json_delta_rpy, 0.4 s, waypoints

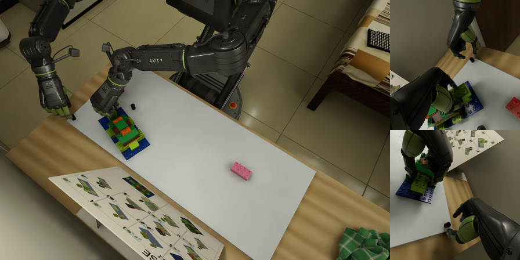R 644 -139 61, 0 0 -100, 61 79 0, 19, tips 15 23 124, 15 70 126, 6 44 74, -10 40 66, -22 39 59. L 568 -20 78, 0 1 -100, -96 30 1, 17, tips 15 -23 125, 15 -65 126, 7 -45 63, -10 -43 56, -22 -42 51. Base. Camera 808 480 877, -39 -25 -89, -58 81 3

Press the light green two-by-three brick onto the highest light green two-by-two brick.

{"right": {"position": {"x": 0.1, "y": -0.1, "z": 0.0}, "rotation": {"roll": -0.1, "pitch": 0.0, "yaw": 0.0}, "thumb": {"thumb_x": -0.1, "thumb_y": 0.1, "thumb_z": 0.0}, "index": {"index_x": -0.2, "index_y": 0.0, "index_z": 0.0}, "middle": {"middle_x": -0.9, "middle_y": 0.2, "middle_z": -0.2}, "ring": {"ring_x": 0.0, "ring_y": 0.0, "ring_z": 0.1}, "little": {"little_x": 0.2, "little_y": 0.0, "little_z": 0.1}}, "left": {"position": {"x": -0.8, "y": 0.5, "z": -6.0}, "grip": 0.00, "thumb": {"thumb_x": 4.1, "thumb_y": -37.5, "thumb_z": -15.2}, "index": {"index_x": 7.0, "index_y": 35.6, "index_z": -16.5}, "middle": {"middle_x": 0.0, "middle_y": 0.0, "middle_z": 1.0}, "ring": {"ring_x": 0.1, "ring_y": 0.1, "ring_z": -0.2}, "little": {"little_x": 0.7, "little_y": 0.0, "little_z": 0.5}}}
